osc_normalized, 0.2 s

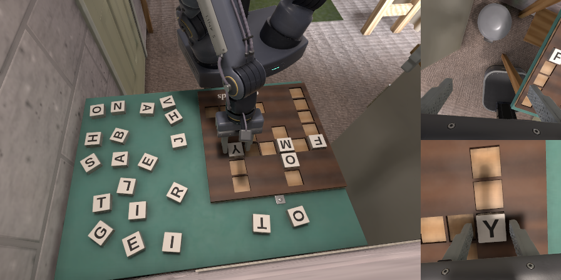R 455 -247 41, 20 -5 -98, -27 -96 0, 53. L 501 200 244, 0 0 -100, 0 -100 0, 110. Base. Camera 697 -434 615, -44 20 -88, 38 92 1

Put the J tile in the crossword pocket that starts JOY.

[-0.047, -0.066, 0.089, -0.004, 0.025, 0.007, 0.04, 0.000, 0.000, 0.000, 0.000, 0.000, 0.000, -1.00, 0.000, 0.000, 0.000]
